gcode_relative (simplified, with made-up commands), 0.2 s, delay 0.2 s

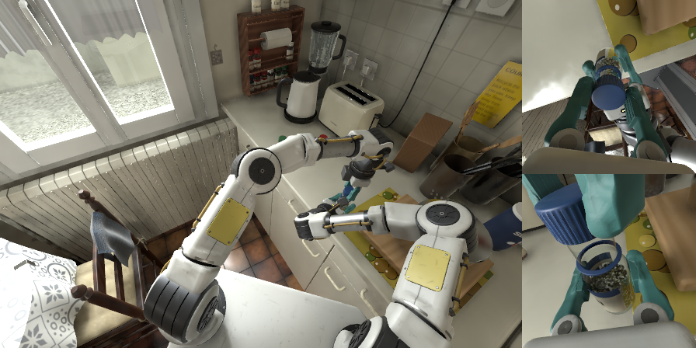R 487 -155 70, 76 -62 -21, -63 -77 0, 38. L 480 -150 146, 0 0 -100, -99 -14 0, 34. Camera 19 19 694, 63 17 -76, 26 -97 0

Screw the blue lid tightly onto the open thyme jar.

T1 G91 G1 X0.0 Y0.0 Z0.0 A0.0 B0.0 C0.0 S28.9
T2 G91 G1 X-0.1 Y0.4 Z-4.3 A0.0 B0.0 C0.0 S24.0
